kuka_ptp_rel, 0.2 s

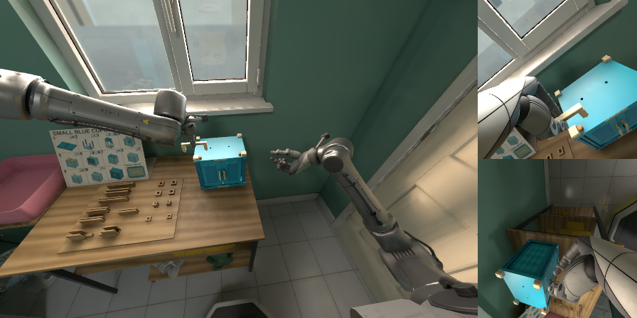R joints 16 40 -5 126 68 -77 165, 614 -214 255, 56 83 -4, -2 -3 -100, 7, tips 16 33 134, 17 68 136, 7 47 80, -11 43 71. L joints 104 54 -108 116 56 -59 100, 682 110 306, 2 1 -100, -100 -2 -2, 1, tips 17 -39 134, 17 -63 135, 7 -49 68, -11 -47 60. Torso joints 751. Base. Head -7 42. Camera 138 -11 695, 73 -9 -68, -12 -99 0

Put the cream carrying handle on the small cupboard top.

R: GRIP(7.7)
L: PTP_REL {A1 -0.17, A2 -6.88, A3 0.61, A4 -8.12, A5 2.70, A6 0.97, A7 -1.37}
L: GRIP(0.0)
